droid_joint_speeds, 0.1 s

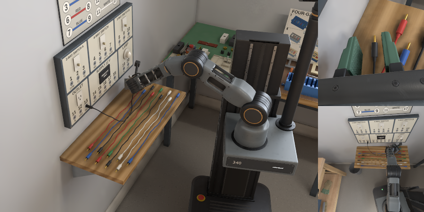R joints 106 57 73 -79 48 -62, -245 -579 58, -82 -20 -54, -24 97 0, 32. Torso joints 466. Base. Camera 1388 -236 1213, -78 -10 -62, -15 99 3

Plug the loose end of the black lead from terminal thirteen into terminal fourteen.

[-0.04, 0.47, -0.63, 0.40, 0.46, -0.07, 0.80, 0.001, 0.000, 0.000, 0.00]
